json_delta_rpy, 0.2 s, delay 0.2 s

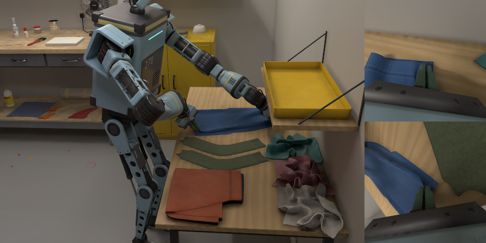R 319 -47 828, 36 41 -83, -38 -75 -54, 3. L 700 181 828, 64 39 -66, 29 -92 -25, 3. Base. Camera 842 -1662 1717, -31 84 -45, 94 33 -4

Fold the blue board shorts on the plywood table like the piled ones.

{"right": {"position": {"x": -0.6, "y": -1.3, "z": 0.7}, "rotation": {"roll": -0.3, "pitch": -0.2, "yaw": -0.4}, "grip": 0.17}, "left": {"position": {"x": 0.7, "y": -1.8, "z": 0.9}, "rotation": {"roll": 0.0, "pitch": -0.4, "yaw": 0.0}, "grip": 0.11}}
